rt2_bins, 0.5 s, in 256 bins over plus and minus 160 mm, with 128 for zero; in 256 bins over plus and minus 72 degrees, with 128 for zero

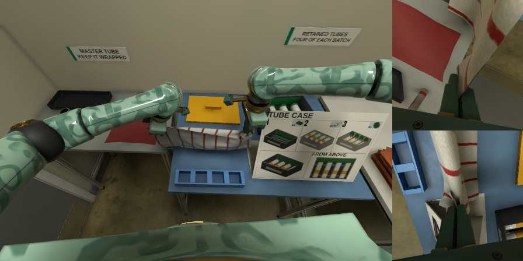R 433 -218 204, 1 -2 -100, 100 -3 1, 2. L 469 128 195, 22 39 -89, -97 2 -23, 2. Base. Camera 102 -6 679, 58 -5 -81, -8 -100 0

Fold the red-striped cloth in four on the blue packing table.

0 82 133 90 128 128 119 255 84 133 91 129 139 128 254 128 128 128
